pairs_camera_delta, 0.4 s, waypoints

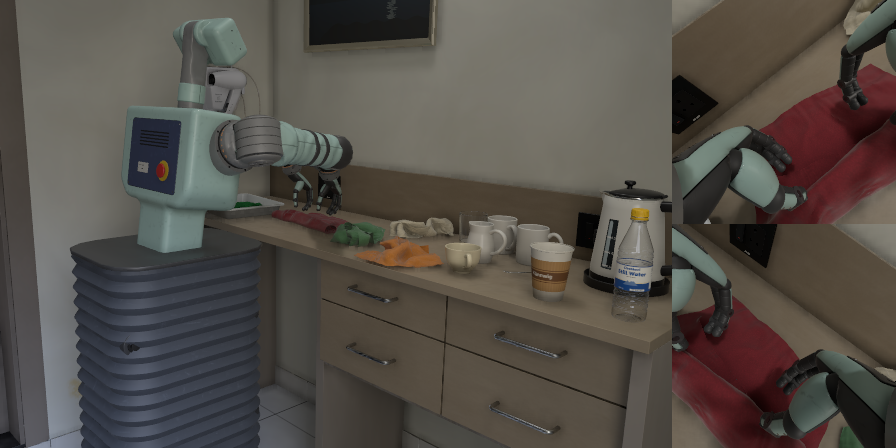R -37 -47 2058, -40 91 12, 70 22 68, 33, tips 13 16 104, 17 62 106, 3 62 105. L -118 -61 2153, -14 97 -19, -70 -23 -68, 30, tips 13 -18 105, 18 -61 105, 4 -60 105. Base. Camera 1259, 2 -98 -20

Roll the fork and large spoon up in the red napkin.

R: position x=+2 y=-11 z=+0 rotation rx=+3.2 ry=+0.8 rz=-3.4 thumb thumb_x=+0 thumb_y=+0 thumb_z=+0 index index_x=+0 index_y=+0 index_z=+0 middle middle_x=+0 middle_y=+0 middle_z=+0 | L: position x=+2 y=-11 z=-1 rotation rx=+3.4 ry=+1.0 rz=-4.2 grip=+1 thumb thumb_x=+0 thumb_y=-1 thumb_z=+0 index index_x=+0 index_y=+0 index_z=+0 middle middle_x=+0 middle_y=-1 middle_z=+1 | base forward=+0 left=+0 turn_left=+0.0
